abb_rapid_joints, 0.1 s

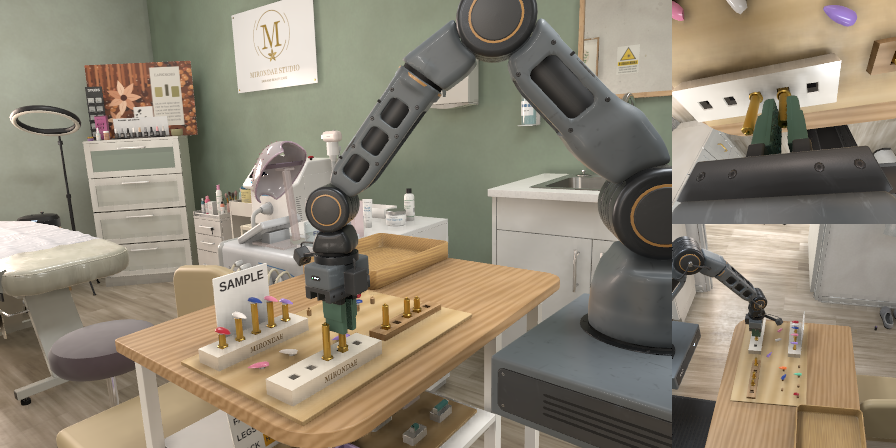R joints -29 31 110 0 39 26, 435 207 80, -1 -1 -100, 6 -100 1, 11. Torso joints 518. Base. Camera -126 741 391, 71 -68 -19, -70 -71 -5
MoveAbsJ [-28.9,31.4,110.4,-0.2,38.8,25.5], vmax, fine, tool0;
g_MoveTo 10.6;
Set_torso [517.6];
Set_base [0.0,0.0,0.0];

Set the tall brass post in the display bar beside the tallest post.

MoveAbsJ [-28.9,31.9,110.5,-0.2,38.2,25.6], vmax, fine, tool0;
g_MoveTo 0.0;
Set_base [0.1,0.0,0.0];
